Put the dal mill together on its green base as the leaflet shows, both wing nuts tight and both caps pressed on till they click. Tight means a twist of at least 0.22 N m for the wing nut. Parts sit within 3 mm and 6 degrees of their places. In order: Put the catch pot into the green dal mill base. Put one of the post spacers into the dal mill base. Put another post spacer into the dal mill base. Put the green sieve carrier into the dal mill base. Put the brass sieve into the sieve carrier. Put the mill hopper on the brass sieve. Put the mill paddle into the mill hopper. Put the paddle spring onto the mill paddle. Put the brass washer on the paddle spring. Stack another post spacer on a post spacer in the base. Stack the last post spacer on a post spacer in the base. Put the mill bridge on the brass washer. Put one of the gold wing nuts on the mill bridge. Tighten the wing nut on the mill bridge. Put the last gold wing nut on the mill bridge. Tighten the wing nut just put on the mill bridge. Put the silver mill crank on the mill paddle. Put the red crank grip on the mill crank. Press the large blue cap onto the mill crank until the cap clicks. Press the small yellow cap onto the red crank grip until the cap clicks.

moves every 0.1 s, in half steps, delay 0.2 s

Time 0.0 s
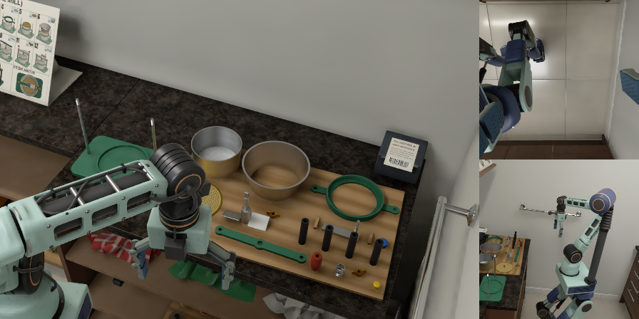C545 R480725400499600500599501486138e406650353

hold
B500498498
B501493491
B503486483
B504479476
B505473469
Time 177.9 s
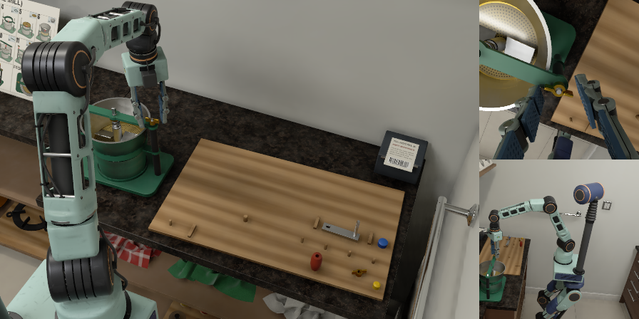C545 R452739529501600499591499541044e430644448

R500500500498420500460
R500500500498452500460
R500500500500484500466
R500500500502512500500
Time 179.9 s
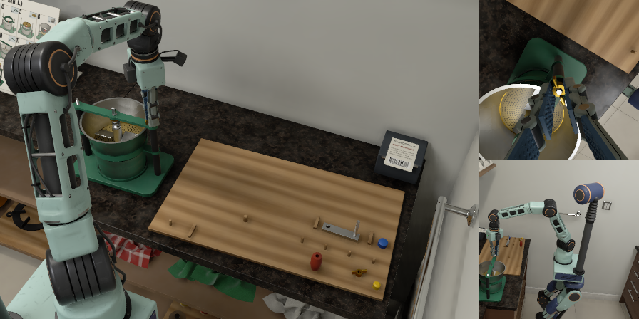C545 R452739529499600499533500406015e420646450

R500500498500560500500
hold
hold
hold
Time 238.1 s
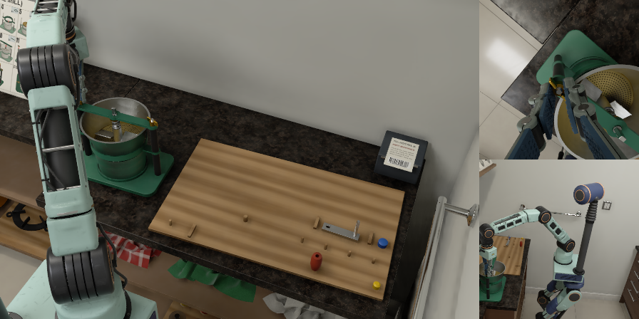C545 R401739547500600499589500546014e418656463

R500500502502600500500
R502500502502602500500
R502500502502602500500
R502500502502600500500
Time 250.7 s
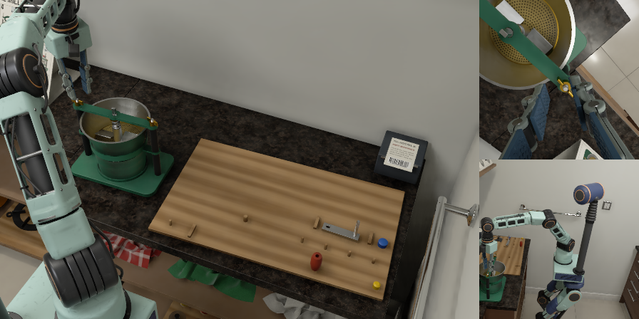C545 R406730546499600500422500437030e405657459

R598502460498492500500
R600510460498492500500
R598516460500492498500
R598520460500492498500
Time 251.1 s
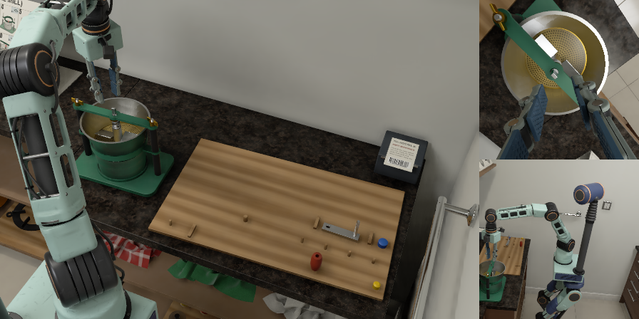C545 R427728538499600500426499433036e413649452

R598524460500492498500
R596524462498492500500
R596524460498492500500
R596526462500494498500e524496499
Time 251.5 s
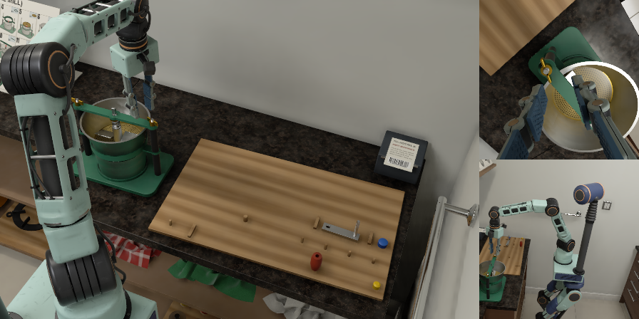C545 R448732529499600500430500428036e421645447

R596526460500494498500e522498501
R594526461500492498500
R598526460500492498500
R596526462500492500500
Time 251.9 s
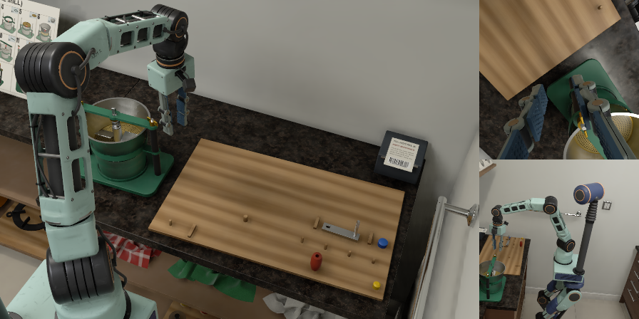C545 R469738520499600500434499424036e427644447

R596526460500492500500
R596526460500492498500
R596526460500494498500
R596526462500494498500
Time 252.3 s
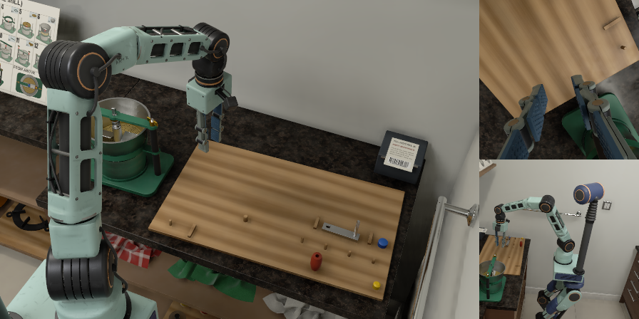C545 R491744512499600500439499420036e436645449

R596526462500492498500
R596526460500492498500
R596526460500492500500
R596528460500492500500
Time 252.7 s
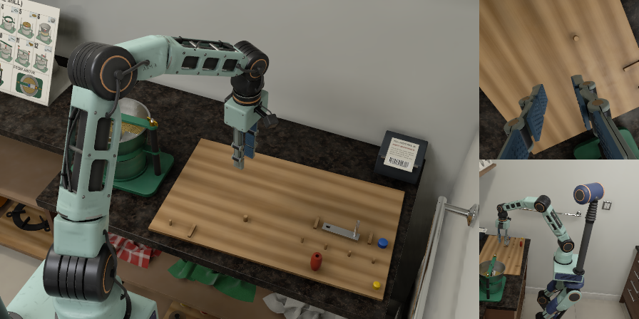C545 R512750504499600500444500417036e446648453

R594528463500494498500
R596530462500494498500
R594532463500492498500
R594536461502492498500
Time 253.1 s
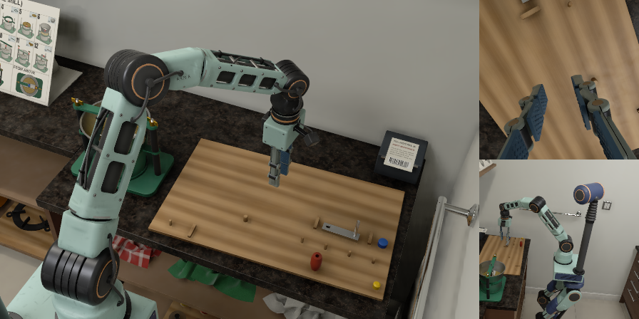C545 R533756495499600500449499414036e459654457

R590540463502492498500
R588544463500492498500
R579550469500494498500e563554503
R569556472502494500500e557554501
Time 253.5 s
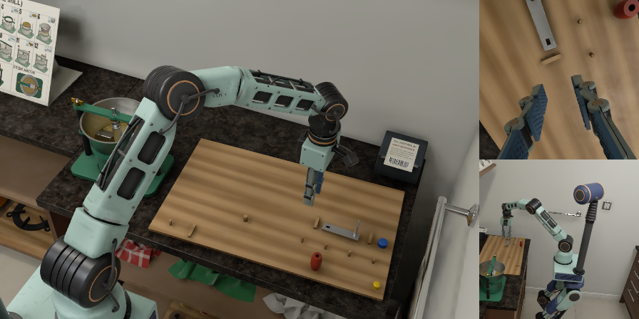C545 R554764487499600500454499411036e475663458

R550554480502494498500e544544499
R531548488
R514536496
R506522499
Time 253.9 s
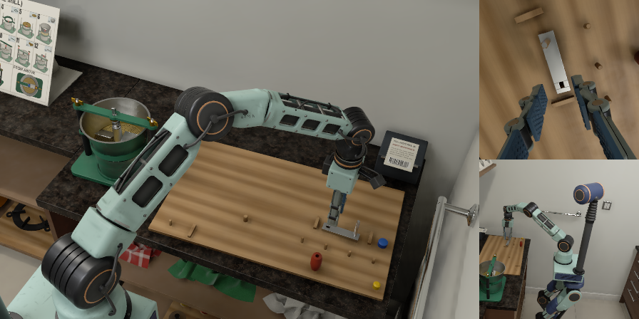C545 R567776482499600500458499409036e488675458

R500510500
hold
R500500500
hold
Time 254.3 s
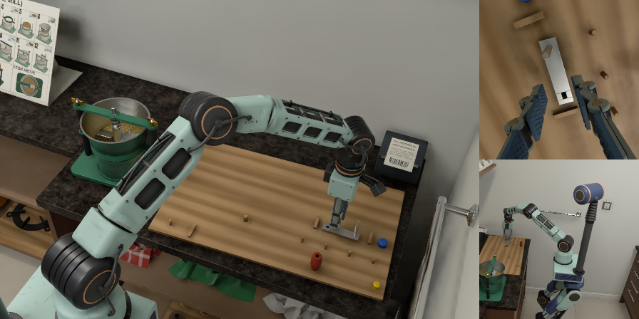C545 R568780481500600500458500409036e490678458

R500502498
R500512498500498500500
R500524496500496502500
R500530496
R500526498500500500500
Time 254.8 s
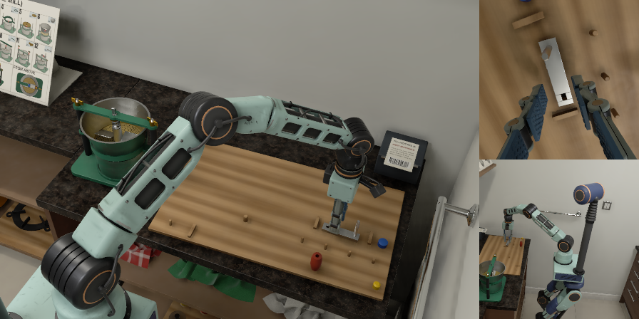C545 R568782481500600500459500409036e490678458

R500516500
R500508502
R500504502
hold
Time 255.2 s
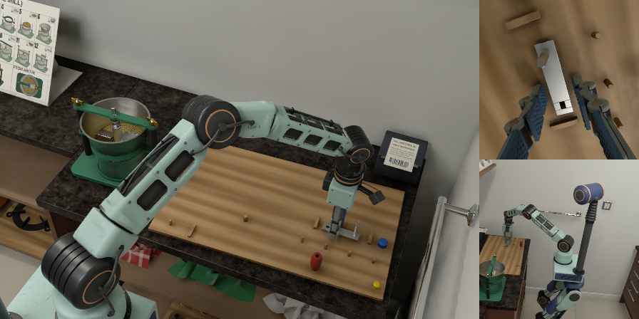C545 R568787481500600500459500409036e492681459

R500500500500500500464
hold
hold
hold
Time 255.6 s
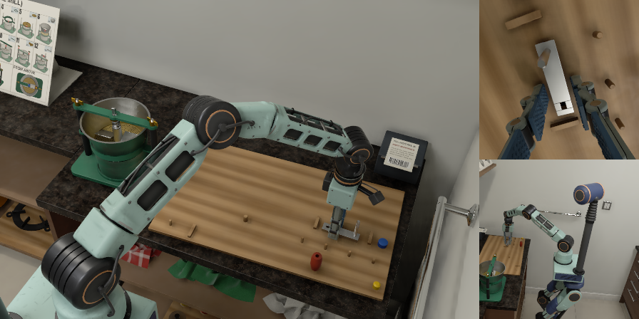C545 R568787481500600500459500409028e492681459

hold
hold
R498476500
R496450500
R485424506
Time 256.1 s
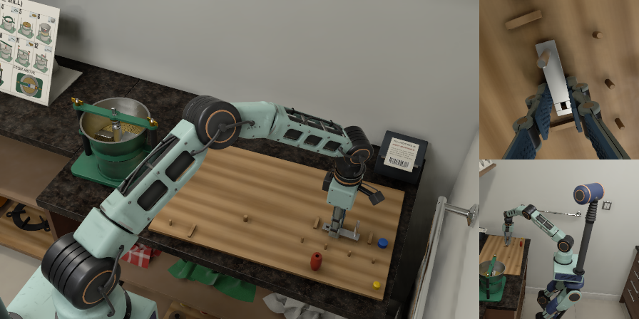C545 R568787481500600500459500409021e492681459

R467412514
R446416522
R427430529498498500500
R416448536
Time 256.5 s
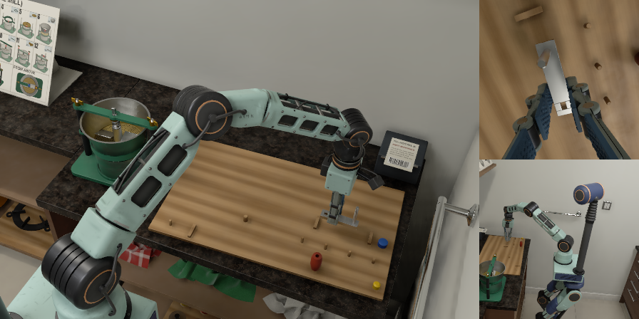C545 R565772482500600501459501409021e486672457

R408460539500498502500
R404466540
R404468540
R404468540e431466496
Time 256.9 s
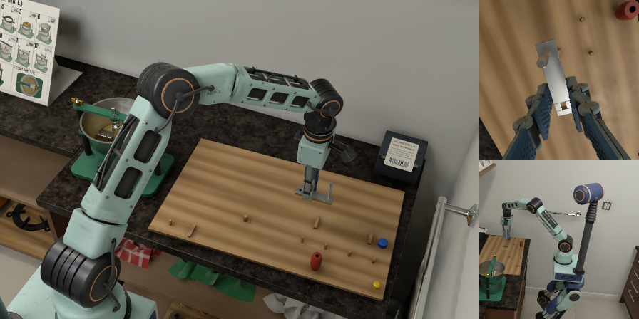C545 R547760490500600501461501408021e471660456

R402468542500498502500
R402468542
R404468540
R406468539
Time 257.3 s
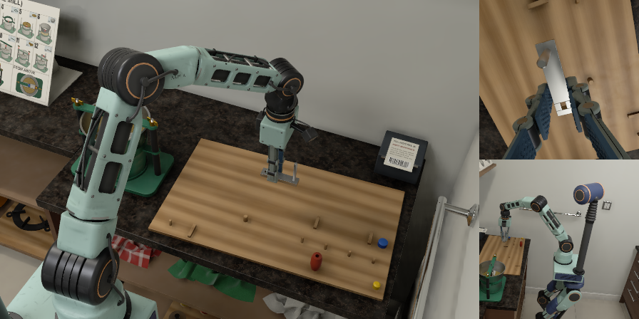C545 R525753498500600501461501408021e456651454

R406468539500498500500
R404468540
R402470540
R404468540500498502500
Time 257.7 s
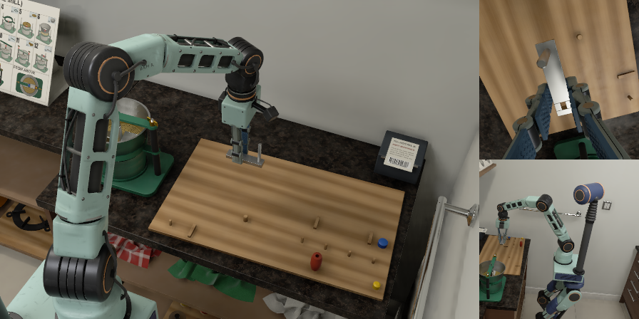C545 R504746507500600501462501407021e444646450

R406468539
R404468542
R404470540
R404470540
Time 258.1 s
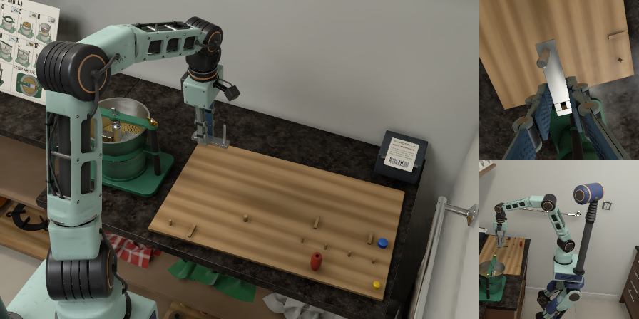C545 R483739515500600501463501407021e435642445

R404468540500498502500
R402468540
R406472539500498500500
R410478539
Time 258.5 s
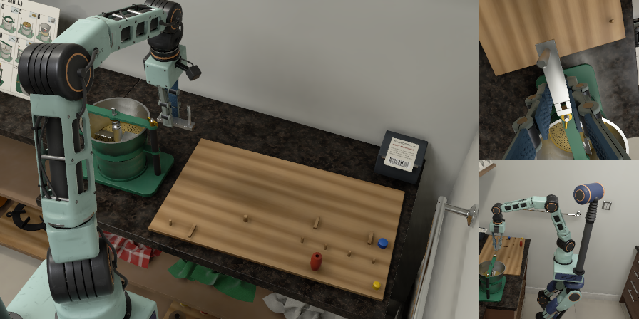C545 R462732524500600501464501407021e429642444

R414488536
R431506528502498502500e471512513
R452520518
R473522511
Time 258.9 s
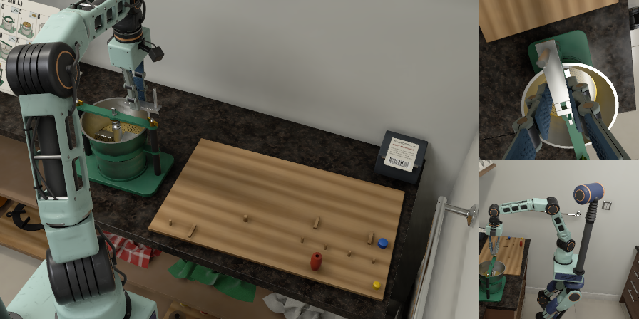C545 R441727532500600501464501407021e423644447

R491518505
R498510500
hold
hold
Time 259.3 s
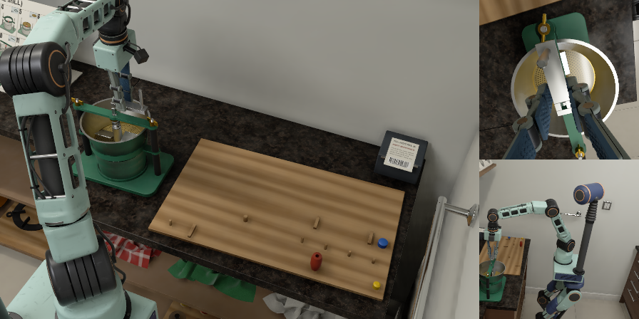C545 R434731535499600501465501406021e419646449

R502500500
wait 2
R498500500
R494502503
R493504505
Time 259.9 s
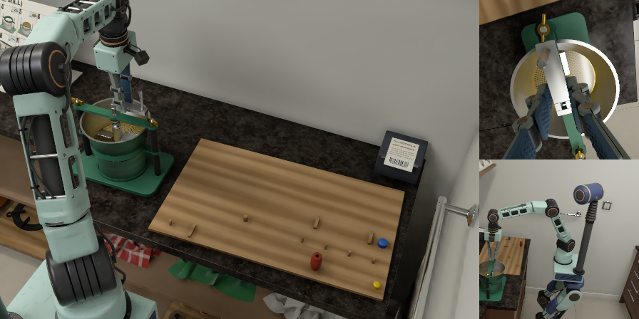C545 R434732535499600502465501406021e420646449

R493506505
R493506505
R492504503
R492504503
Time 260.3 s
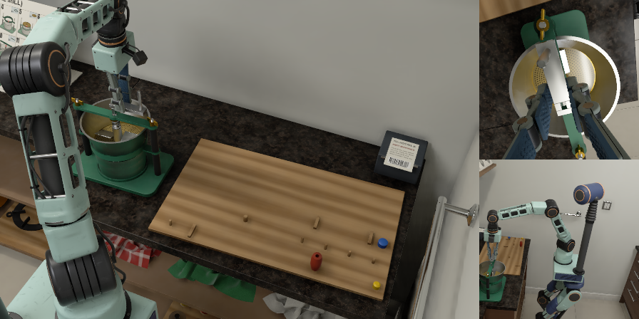C545 R433733536499600501465501406021e419646450

R492504503500502500500
R495506505
R498508502
R500508500
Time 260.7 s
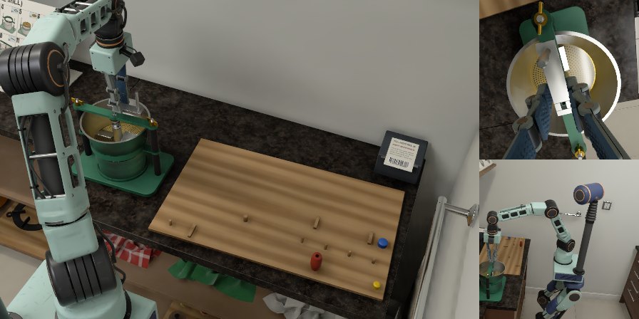C545 R431734536499600501465501406021e418647450

R500508500
R500510500
R500510500
R500510498
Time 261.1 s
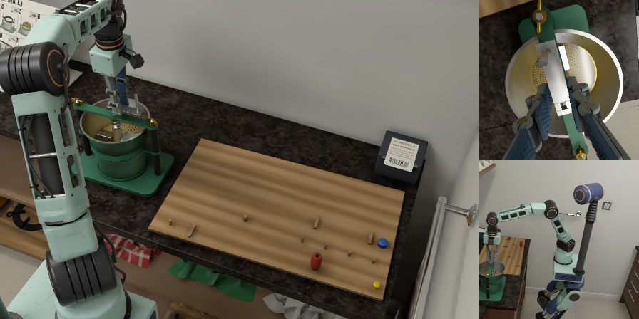C545 R431736537499600502464501407021e418647451

R500510500
R500510500
R500510500
R500510500
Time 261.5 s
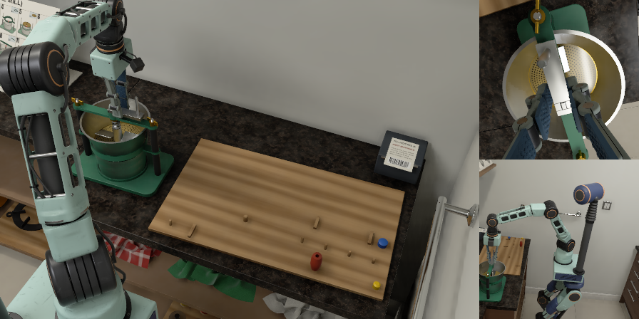C545 R431738537499600501464501407021e418648451

R500510500
R500508500
R500500500
hold
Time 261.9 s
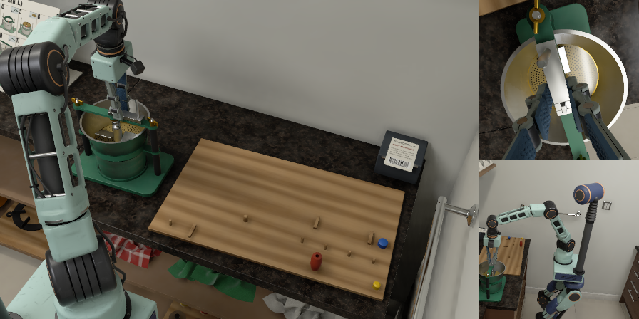C545 R431740537499600501464501407021e418648452

hold
hold
hold
hold
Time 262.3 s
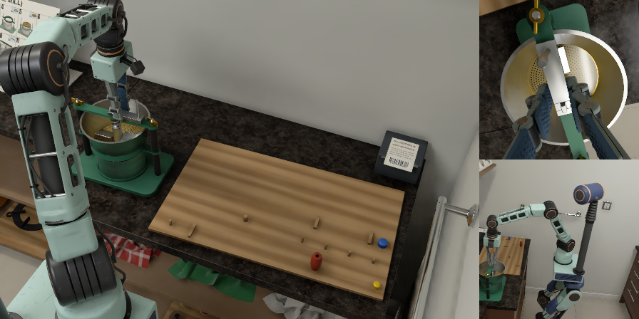C545 R431740536499600501464501407021e418648452

R500500500500500500514
R500500500500500500512
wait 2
R500492500
R500472500
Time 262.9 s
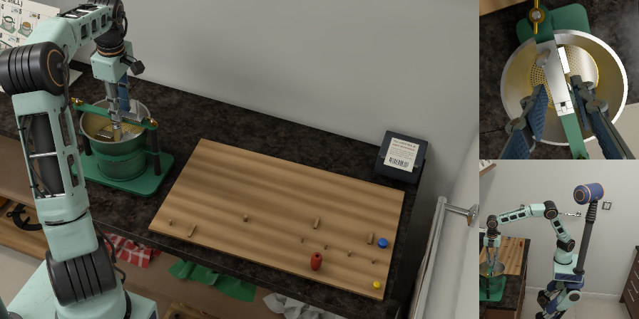C545 R431740536499600501464501407034e418648452

R504446498500498500500
R509420493500492500500
R524412483500486498500
R547426468498482498500
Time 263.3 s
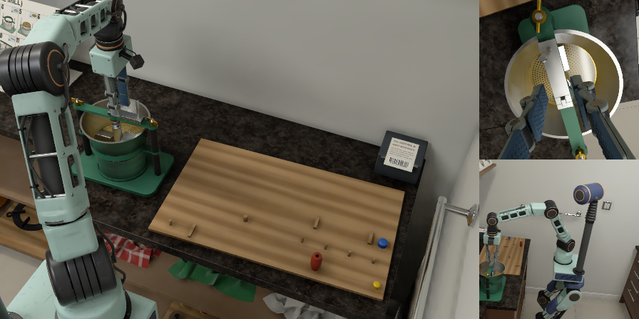C545 R431734536499600502465501406034e418647450

R567454454498480500506
R578492446498480500500
R584518442498482500500
R584532442498482500500
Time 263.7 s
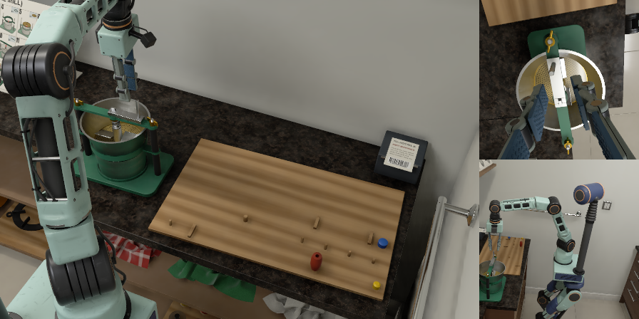C545 R441718530500600501477501403035e424642443

R582534444500480500500
R582536444500480498500
R582536442498482498500
R580536442498482498500
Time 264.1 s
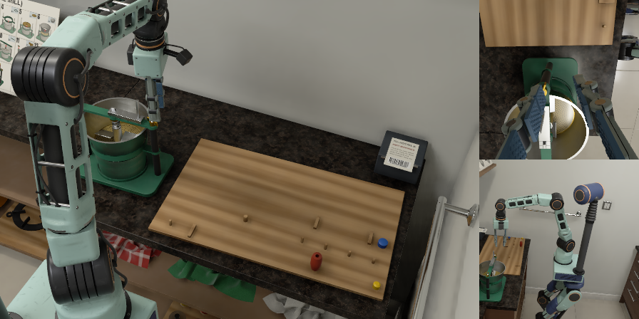C545 R459724517499600501492501400040e430638435

R582536444500480498500
R582534444500480500500
R582536444498482500500
R582536442498482498500
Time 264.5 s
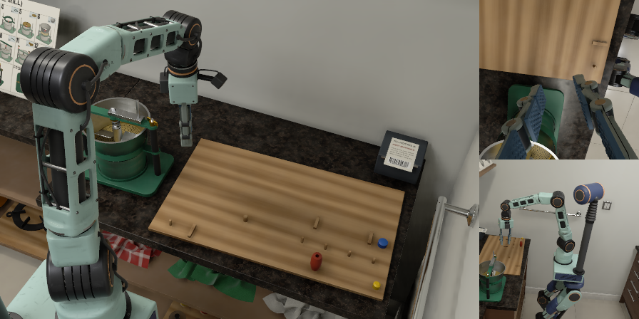C545 R477732505499600501507501400040e435637432

R580536444500480498500
R580536442500480498500
R582536444500482498500e522510519
R582536444498482498500
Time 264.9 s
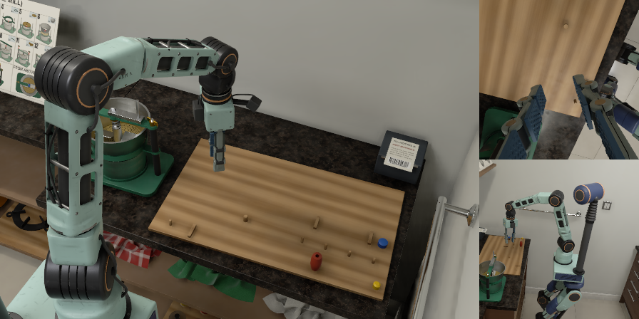C545 R495740492499600501521501402040e441637432

R582534442498480498500
R582534442500480498500
R582536442500480498500
R582536444500480498500
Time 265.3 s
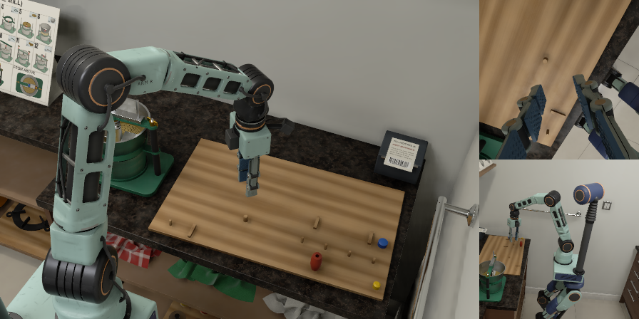C545 R513748480499600500535500406040e447640437

R582536442500480500500
R580536444500482500500
R580538444500482498500
R575538449500482498500
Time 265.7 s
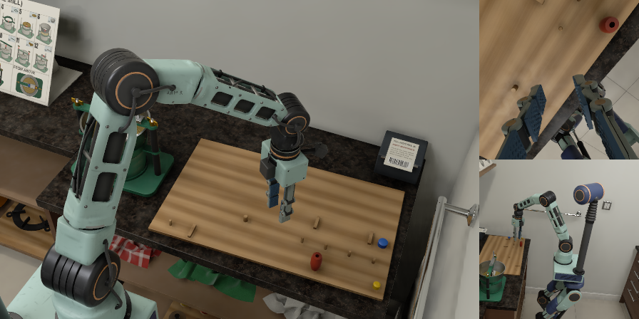C545 R531756468499600500549501413040e459644440

R563536454500484498500
R548534466500488498500
R533530476500490498500
R519524488
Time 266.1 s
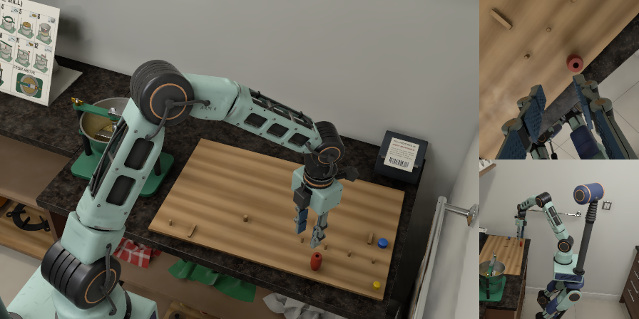C545 R547764456499600500560501420040e473651442

R509516495
hold
hold
hold
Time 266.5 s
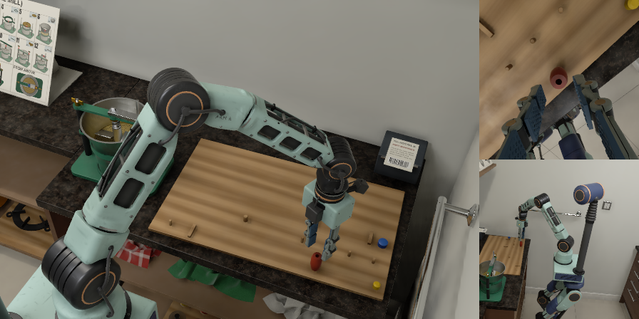C545 R553770453500600500564500423040e478654442

R500500500
R500508500
R500524502
R502540502
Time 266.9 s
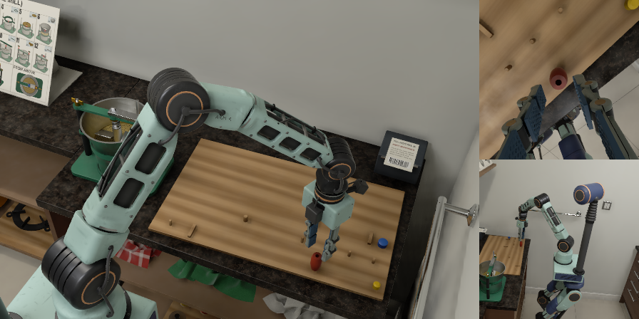C545 R552770453500600500564500423040e478654442

R500544502
R500540500
R500532498
R500526500
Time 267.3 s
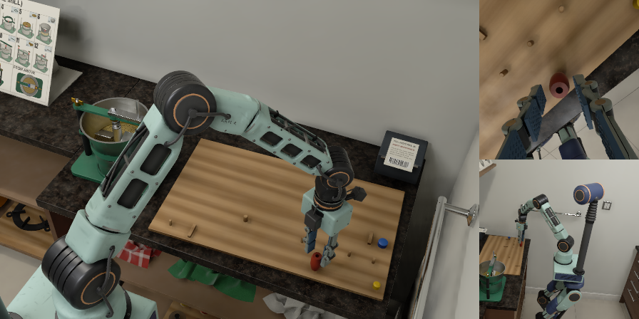C545 R553777453500600500564500423040e481657444

R498516502
R500510500
hold
hold
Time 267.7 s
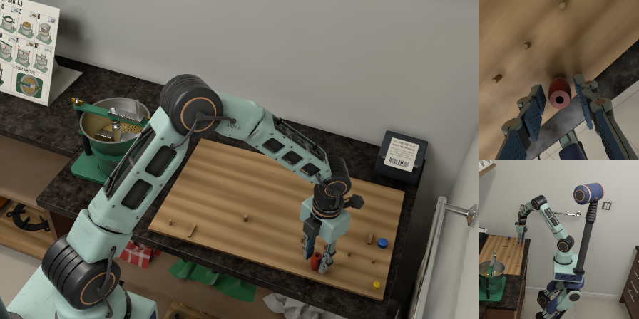C545 R553783453500600500564500423040e483659445

R500498500500500500461
hold
R500500500
hold
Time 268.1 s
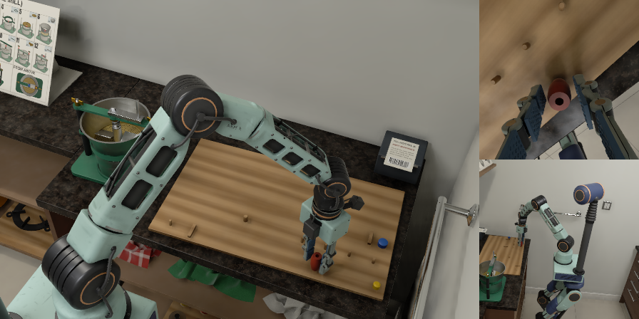C545 R553783453500600500564500423039e484660445

hold
hold
hold
hold
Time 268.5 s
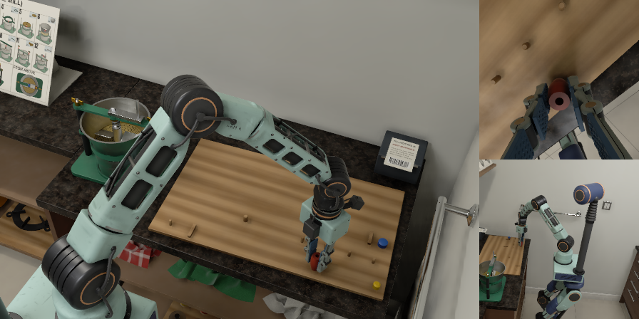C545 R553783453500600500564500423025e484660445

R500480500
R496462502
R480448515500496500500e464472500
R459444531500494500500
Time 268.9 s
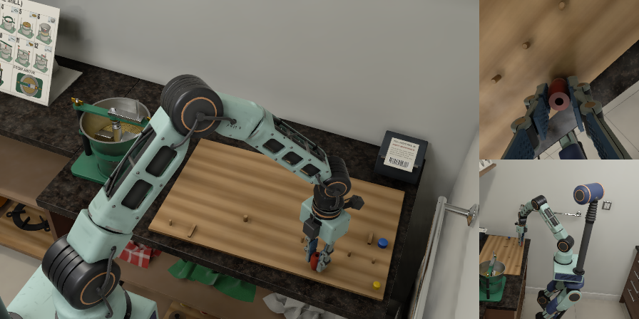C545 R553782453500600500564500423024e483659444

R441444545500492500500
R428446553500490502500
R422448556500488502500
R420450558500488502500
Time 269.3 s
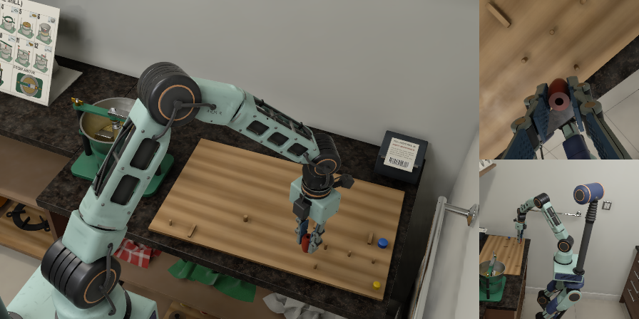C545 R544770459501600501567500426024e473651443

R420452558500488502500
R420454558500488502500
R420454560500490502500
R420454560500490502500
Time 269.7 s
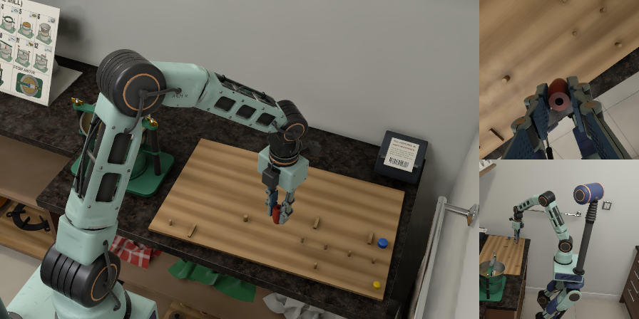C545 R527759472500600501573500432024e459643440

R420454560500488502500
R420454560500488502500
R420454560500490502500
R420454558500490502500
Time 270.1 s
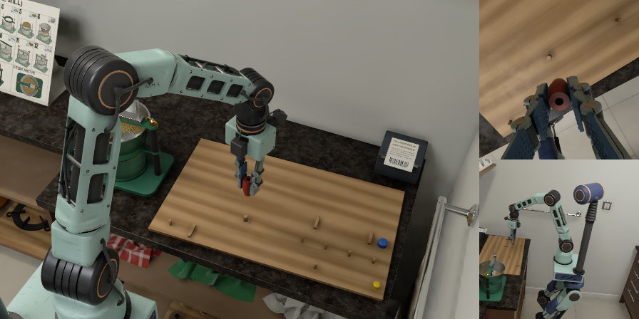C545 R509749484500600501579501438024e448639435

R418454560500488502500
R418454560500488502500
R418456560502488502500
R420456558502488502500
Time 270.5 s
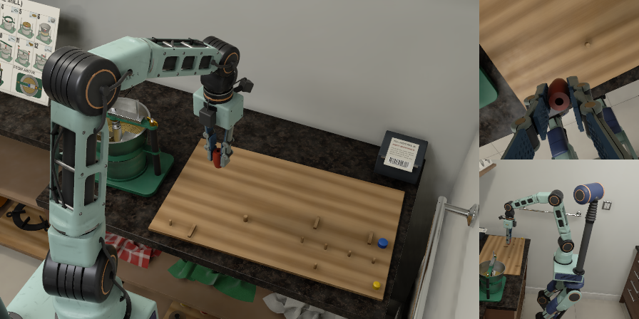C545 R492738497499600501584501445024e442637432

R420456558500490502500
R418456560500490502500
R418458560500488500500
R420458560500488500500
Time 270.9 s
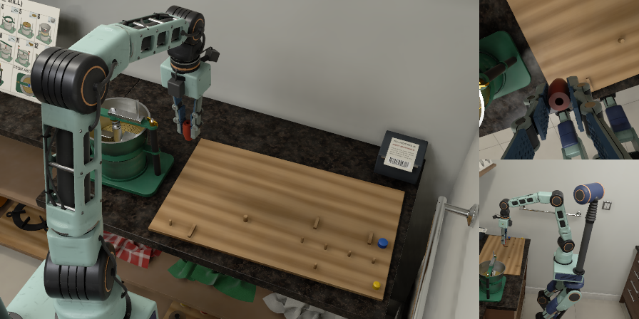C545 R474728510499600501588502452024e438637432

R420462558500490502500e478514533
R426468555502490502500
R437476546502492502500
R452484536500494502500
